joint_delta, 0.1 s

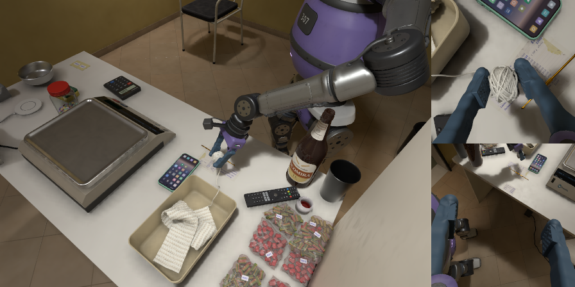R joints 75 46 -43 131 -79 76 20, 355 -74 1249, 15 73 -66, 92 -35 -18, 100. L joints 84 55 -122 89 -122 38 64, 558 404 839, 42 6 -90, 14 -99 0, 28. Torso joints 314. Camera 662 895 1483, -13 -64 -75, -99 17 3

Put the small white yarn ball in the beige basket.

L508505501499514502483499
